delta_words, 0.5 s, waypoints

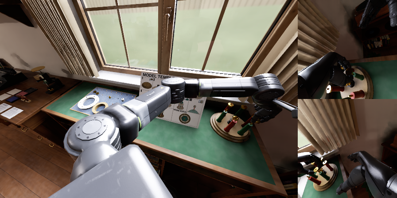R 603 384 115, -47 60 65, 83 4 56, 96, tips 15 -12 123, 21 106 124, 4 106 125, -13 107 122, -28 104 102. L 489 414 274, 1 100 -1, -99 1 -17, 20, tips 16 -27 125, 24 -63 126, 6 -63 125, -10 -43 56, -22 -42 51. Base. Head 54 41. Camera 582, -4 68 73, 100 5 0

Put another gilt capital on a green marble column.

R right 0 L left 3 away 1 tipaway 0 close 15t501484496i498511497m500506497r500500500l501500501 B500500500
